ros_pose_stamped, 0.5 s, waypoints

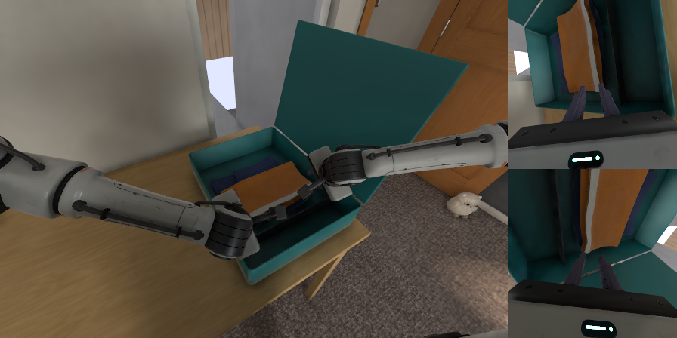R 544 -292 862, 59 -17 -79, 80 26 54, 32. L 458 -46 854, 58 -14 -80, -80 -26 -54, 32. Base. Head -11 45. Camera 150 -16 1341, 70 -14 -70, -20 -98 0
right_pose: {position: {x: 0.5437, y: -0.2918, z: 0.8623}, orientation: {x: 0.596, y: 0.735, z: 0.125, w: 0.298}}
right_gripper: {position: 0.0324}
left_pose: {position: {x: 0.4584, y: -0.0463, z: 0.8539}, orientation: {x: -0.740, y: 0.593, z: -0.287, w: 0.134}}
left_gripper: {position: 0.0317}
base: {forward: 0.0000, left: 0.0000, turn_left: 0.000}
head: {pan: -0.201, tilt: 0.779}

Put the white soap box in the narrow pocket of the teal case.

right_pose: {position: {x: 0.5241, y: -0.2878, z: 0.9073}, orientation: {x: 0.596, y: 0.733, z: 0.129, w: 0.300}}
left_pose: {position: {x: 0.4388, y: -0.0423, z: 0.9039}, orientation: {x: -0.740, y: 0.593, z: -0.288, w: 0.136}}
head: {pan: -0.203, tilt: 0.780}
